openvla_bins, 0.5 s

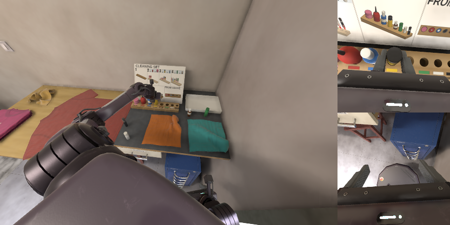R 99 352 523, -28 19 94, 96 2 28, 110. L -104 -111 884, 7 6 100, 99 10 -8, 29. Base. Head 38 48. Camera 670, 0 -66 -75

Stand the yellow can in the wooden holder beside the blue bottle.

128 128 128 128 128 128 255 128 135 135 128 128 128 59 128 128 128 128 128
